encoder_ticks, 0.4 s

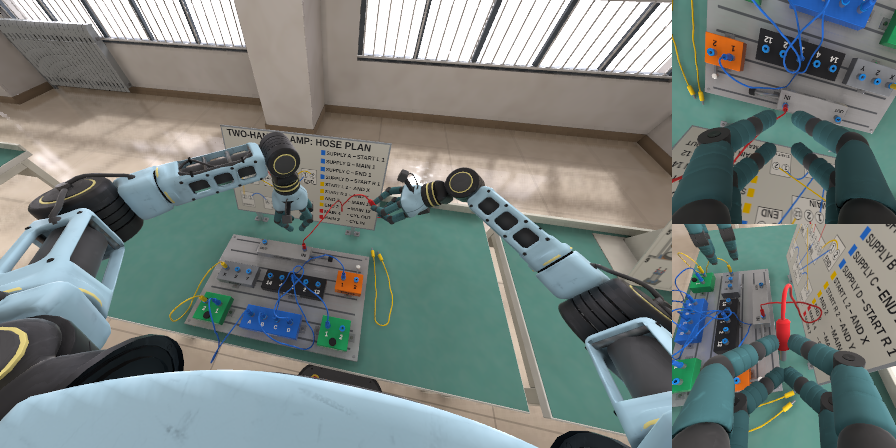R joints 53 33 -60 79 98 -58 34, 555 -32 277, 10 76 -64, 99 -13 0, 5, tips 18 -11 130, 19 10 130, -19 5 130, -19 -5 130. L joints 70 47 -78 102 77 -89 -23, 472 190 268, -1 -1 -100, -25 97 -1, 13, tips 18 15 131, 19 -15 131, -19 -15 131, -19 15 131. Torso joints 887. Base. Camera 127 13 766, 58 11 -81, 18 -98 0
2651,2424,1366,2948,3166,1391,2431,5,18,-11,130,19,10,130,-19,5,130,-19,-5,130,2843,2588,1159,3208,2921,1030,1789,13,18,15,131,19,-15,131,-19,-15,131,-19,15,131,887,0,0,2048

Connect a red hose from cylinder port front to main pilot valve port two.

2737,2319,1225,3083,2932,1341,2778,0,18,5,122,18,-16,115,-19,-20,114,-19,19,114,2832,2576,1262,3127,3096,979,2140,13,18,15,131,19,-15,131,-19,-16,130,-19,16,131,887,0,0,2048
